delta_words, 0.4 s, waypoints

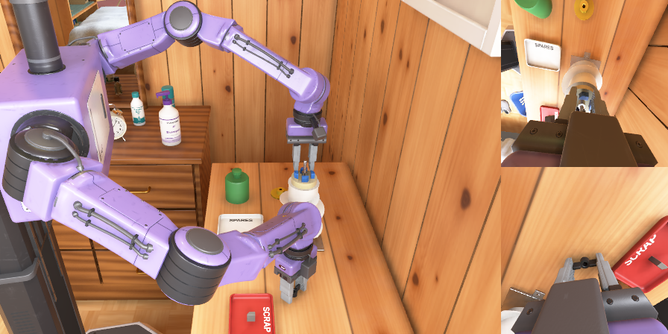R 102 780 712, 0 100 -1, -70 0 -72, 43. L 136 573 944, 0 100 0, 100 0 2, 29. Camera 795, 0 52 85, 100 0 0

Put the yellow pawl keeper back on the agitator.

R close 10 L left 8 up 59 away 37 cw 6 open 3
